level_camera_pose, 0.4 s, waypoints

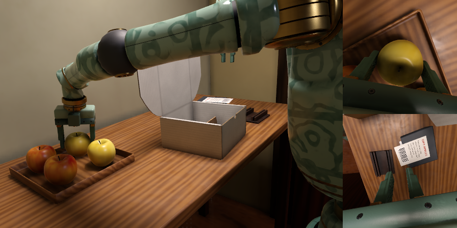R 215 106 1049, -2 100 0, -84 -1 54, 25. L -314 309 765, -12 99 7, 97 10 21, 78. Base. Camera 352, -2 29 96, 100 6 0
R554527512498600500416499554025 L421577441488599507597510521078 B500500500

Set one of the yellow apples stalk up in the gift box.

L423560441488599507597510521075
